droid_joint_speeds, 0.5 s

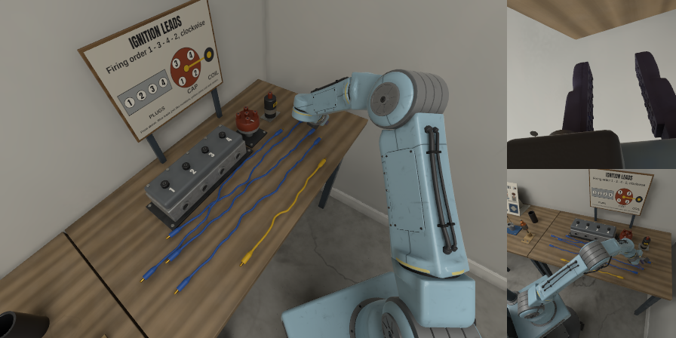R joints 18 50 23 86 -97 62 -79, 705 -166 110, 30 -62 -73, 91 41 3, 32. Torso joints 496. Base. Camera 123 258 711, 60 -13 -79, -29 -95 -6

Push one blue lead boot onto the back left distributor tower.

[-0.11, 0.27, -0.11, -0.22, -0.14, -0.09, 0.03, 0.56, 0.000, 0.000, 0.000, 0.000]
